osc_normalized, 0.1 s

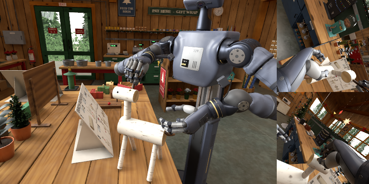R 469 9 382, 51 22 -83, 74 37 56, 8, tips 15 34 124, 21 57 125, 4 57 126, -12 57 122, -27 60 109. L 464 197 305, 30 -94 -16, -77 -34 54, 38, tips 15 -21 124, 24 -74 125, 6 -74 125, -10 -40 66, -22 -40 60. Base. Camera 832 552 562, -54 -77 -33, -83 56 2

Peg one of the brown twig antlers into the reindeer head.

[0.000, 0.000, 0.000, 0.000, 0.000, 0.000, 0.90, 0.000, 0.000, 0.000, 0.000, -0.007, 0.000, 0.000, -0.007, 0.000, -0.001, -0.007, 0.002, 0.000, -0.008, 0.000, 0.000, 0.000, 0.000, 0.000, 0.000, 0.000, 0.21, 0.000, 0.000, 0.000, 0.000, 0.000, 0.000, 0.000, 0.000, 0.000, 0.000, 0.000, 0.000, 0.000, 0.000, 0.000, 0.000, 0.000, 0.000]
